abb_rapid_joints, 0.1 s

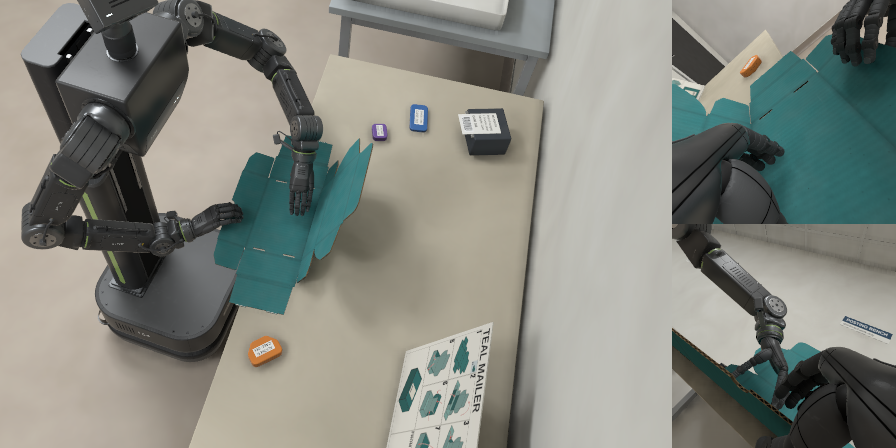R joints -34 20 -26 105 -13 32 13, 292 -32 815, 67 55 -50, 39 31 87, 36, tips 13 15 104, 18 64 105, 3 63 106, -10 64 102, -23 65 92. L joints 32 40 -55 105 66 -59 -29, 429 76 831, -2 -1 -100, -25 97 -1, 81, tips 12 11 103, 18 -89 104, 4 -90 105, -10 -90 102, -24 -88 86. Torso joints 763. Base. Camera 794 -928 2373, -13 52 -84, 95 32 6
T_ROB_R: MoveAbsJ [-34.2,19.7,-25.7,104.7,-13.2,31.9,12.7], vmax, fine, tool0;
T_ROB_R: g_MoveTo 35.9;
T_ROB_R: Set_thumb [13.0,14.9,104.4];
T_ROB_R: Set_index [18.1,63.7,105.2];
T_ROB_R: Set_middle [3.5,63.2,105.7];
T_ROB_R: Set_ring [-10.1,63.8,101.9];
T_ROB_R: Set_little [-23.5,65.3,91.8];
T_ROB_L: MoveAbsJ [31.8,39.5,-55.1,104.7,66.1,-58.6,-29.3], vmax, fine, tool0;
T_ROB_L: g_MoveTo 80.6;
T_ROB_L: Set_thumb [12.2,10.8,102.9];
T_ROB_L: Set_index [18.2,-88.8,104.4];
T_ROB_L: Set_middle [3.7,-89.8,105.4];
T_ROB_L: Set_ring [-10.2,-90.3,102.4];
T_ROB_L: Set_little [-23.5,-88.2,85.5];
Set_torso [762.9];
Set_base [0.0,0.0,0.0];

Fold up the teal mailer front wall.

T_ROB_R: g_MoveTo 35.7;
T_ROB_R: Set_thumb [12.8,14.2,104.0];
T_ROB_R: Set_index [18.1,63.6,105.2];
T_ROB_R: Set_middle [3.5,63.1,105.7];
T_ROB_R: Set_ring [-10.1,63.1,102.1];
T_ROB_R: Set_little [-23.6,65.4,91.8];
T_ROB_L: MoveAbsJ [31.8,39.2,-55.5,104.9,64.9,-58.5,-29.1], vmax, fine, tool0;
T_ROB_L: g_MoveTo 80.4;
T_ROB_L: Set_thumb [12.2,11.0,103.6];
T_ROB_L: Set_index [18.1,-88.6,104.7];
T_ROB_L: Set_middle [3.7,-90.0,105.4];
T_ROB_L: Set_ring [-10.4,-89.9,102.4];
T_ROB_L: Set_little [-23.4,-87.8,85.8];
